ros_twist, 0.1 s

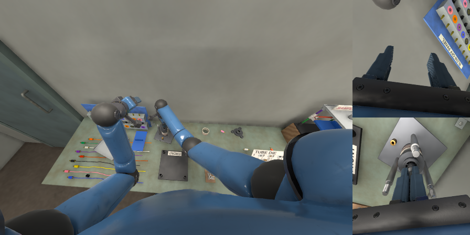R 594 -13 145, 0 0 -100, 95 32 0, 6. L 529 124 475, 76 -15 -63, -21 86 -46, 64. Base. Camera 101 -14 902, 58 -11 -81, -19 -98 0

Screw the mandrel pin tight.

right_twist: {linear: {x: 0.000, y: 0.000, z: 0.000}, angular: {x: 0.00, y: 0.00, z: -2.15}}
right_gripper: {position: 0.000}
left_twist: {linear: {x: 0.000, y: 0.000, z: 0.000}, angular: {x: 0.00, y: 0.00, z: 0.00}}
left_gripper: {position: 0.064}
cmd_vel: {linear: {x: 0.000, y: 0.000}, angular: {z: 0.00}}
